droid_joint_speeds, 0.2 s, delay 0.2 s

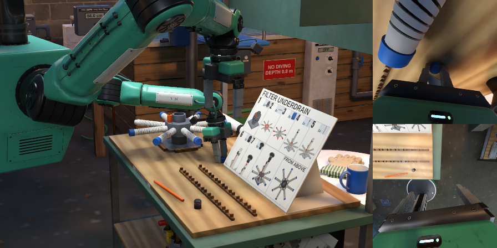R joints -17 127 25 119 -57 76 -142, 459 -351 355, 0 0 -100, 0 -100 0, 110. L joints 70 13 -74 51 -105 77 142, 764 74 32, 5 -19 -98, 96 29 -1, 26. Torso joints 696. Base. Camera -312 -1423 698, 51 82 -28, 85 -53 -1

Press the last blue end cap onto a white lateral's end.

[0.00, 0.00, 0.00, 0.00, 0.00, 0.00, 0.00, 0.00, 0.05, 0.03, 0.01, 0.07, 0.02, 0.06, 0.05, 1.00, 0.000, 0.000, 0.000, 0.00]
